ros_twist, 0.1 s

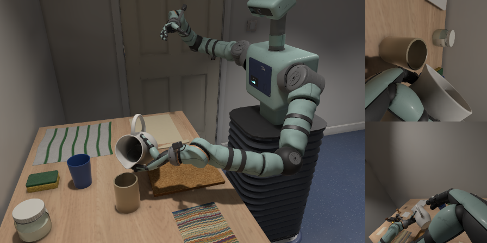R 436 -123 428, -24 91 -32, 97 26 0, 81, tips 13 -10 103, 18 89 104, 3 90 105. L 679 284 158, 69 -64 34, -55 -16 82, 81, tips 12 10 103, 17 -86 105, 3 -88 105. Camera 731 1022 624, -24 -86 -45, -96 27 0

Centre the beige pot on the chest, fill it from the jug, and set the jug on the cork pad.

right_twist: {linear: {x: 0.000, y: 0.000, z: 0.000}, angular: {x: 0.00, y: 0.00, z: 0.00}}
right_gripper: {position: 0.081}
right_thumb: {thumb_x: 0.000, thumb_y: 0.000, thumb_z: 0.000}
right_index: {index_x: 0.000, index_y: 0.000, index_z: 0.000}
right_middle: {middle_x: 0.000, middle_y: 0.000, middle_z: 0.000}
left_twist: {linear: {x: 0.000, y: 0.000, z: 0.000}, angular: {x: 0.00, y: 0.00, z: 0.00}}
left_gripper: {position: 0.069}
left_thumb: {thumb_x: 0.000, thumb_y: 0.000, thumb_z: 0.000}
left_index: {index_x: 0.000, index_y: 0.000, index_z: 0.000}
left_middle: {middle_x: 0.000, middle_y: 0.000, middle_z: 0.000}
